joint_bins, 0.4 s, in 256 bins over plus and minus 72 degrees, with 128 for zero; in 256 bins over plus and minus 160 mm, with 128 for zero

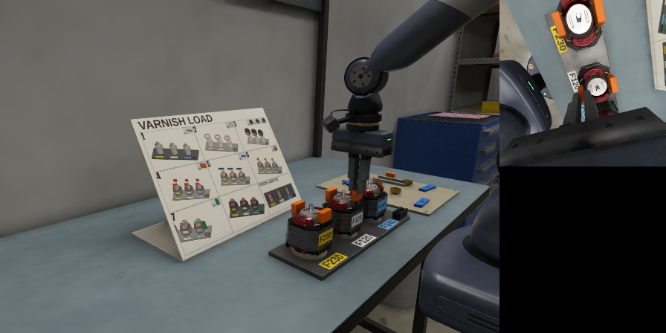R joints -12 11 119 0 50 102, 334 59 117, 0 0 -100, 100 0 0, 9. Torso joints 528. Base. Camera 8 691 331, 70 -67 -25, -70 -72 0

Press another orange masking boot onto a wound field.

128 130 129 128 125 128 0 128 128 128 128
